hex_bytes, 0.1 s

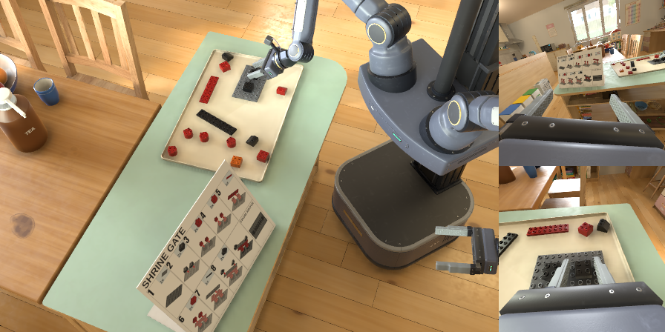R -85 1457 1384, -75 61 25, 32 0 95, 46. L 378 1234 561, -97 16 18, 23 33 92, 110. Base. Camera 2220, -6 83 55, 100 7 0

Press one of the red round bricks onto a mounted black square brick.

89976D7C58497F67BA94F800800800800800800000800800800
